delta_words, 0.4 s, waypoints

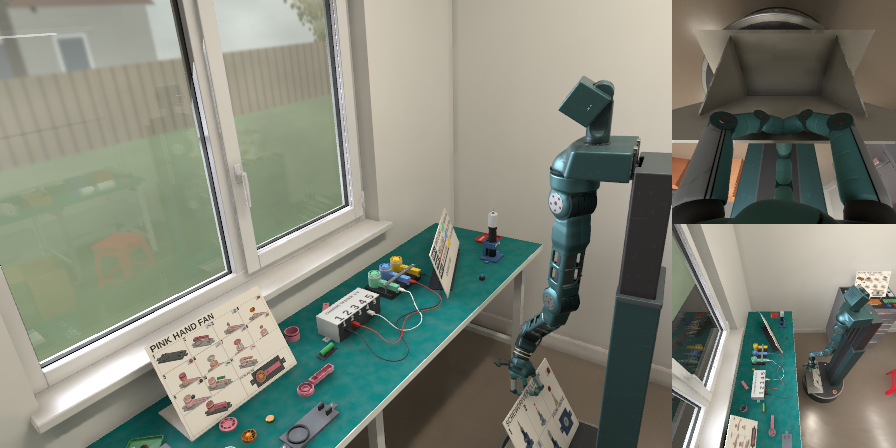R 588 1319 1429, 19 97 -17, 93 -12 35, 1, tips 0 -7 136, 5 3 137, -12 7 136. Base. Camera 1803, -4 37 93, 100 10 0

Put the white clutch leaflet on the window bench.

R right 29 up 16 near 24 tipaway 0 close 1t500509493i487493489m513493490 B500500500
